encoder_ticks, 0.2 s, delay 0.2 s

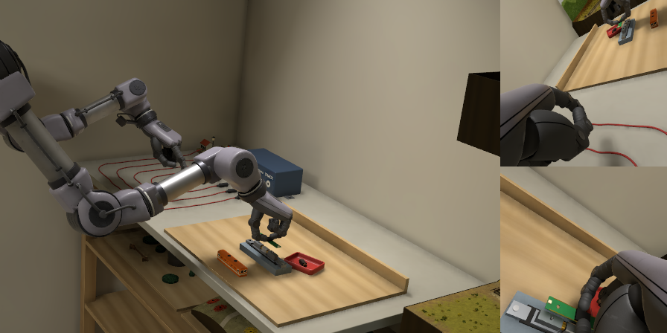R joints 26 20 83 9 -74 15, 603 -444 55, -1 -1 -100, 95 -30 0, 2, tips 15 34 108, 22 57 109, 5 44 63, -12 43 56, -28 40 51. L joints 37 -18 75 19 -85 -48, 622 12 80, 4 -11 -99, -52 85 -12, 0, tips 33 -78 95, 26 -110 121, 5 -40 64, -11 -37 59, -27 -36 54. Torso joints 743. Base. Camera -501 -1605 769, 63 71 -32, 77 -64 9
2339,2273,2994,2147,1211,2216,2,15,34,108,22,57,109,5,44,63,-12,43,56,-28,40,51,2470,1840,2899,2266,1080,1507,0,33,-78,95,26,-110,121,5,-40,64,-11,-37,59,-27,-36,54,743,0,0,2048

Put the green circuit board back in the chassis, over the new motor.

2320,2279,3002,2148,1220,2226,0,16,40,106,21,51,106,5,44,63,-12,43,56,-27,40,51,2469,1840,2899,2264,1081,1507,0,33,-78,95,26,-110,121,5,-40,65,-11,-37,59,-27,-36,54,743,0,0,2048
